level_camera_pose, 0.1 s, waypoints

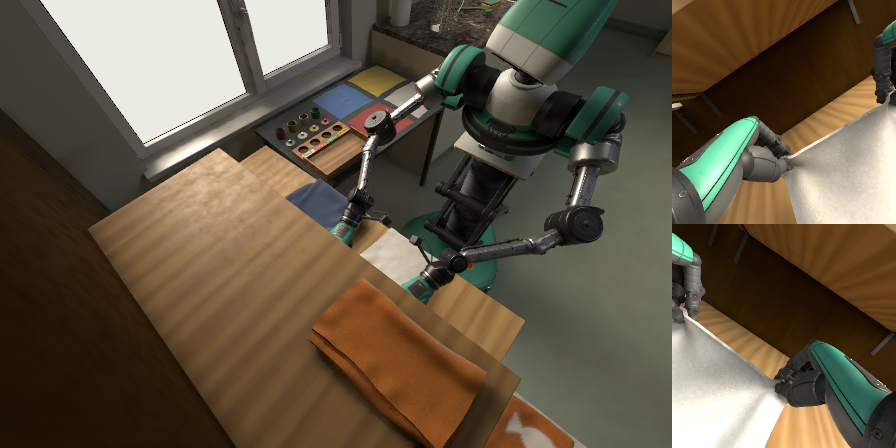R -44 819 419, -18 87 -46, -53 -48 -70, 0, tips 15 42 124, 22 52 126, 5 49 125, -12 47 122, -28 49 109. L 92 814 285, -45 86 -22, 67 49 56, 0, tips 14 -41 125, 22 -53 126, 6 -51 125, -13 -47 122, -28 -49 109. Base. Camera 949, -5 81 58, 100 6 0
R489705355482587454447452430000t500500500i500500500m500500500r500500500l500500500 L523704321455586478567549556000t500500500i500500500m500500500r500500500l500500500 B500500500

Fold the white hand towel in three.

R489705354482588455447453430000t507543472i496473486m501488494 L523704320454586478567549556001t507455471i496527486m499513493 B501500500
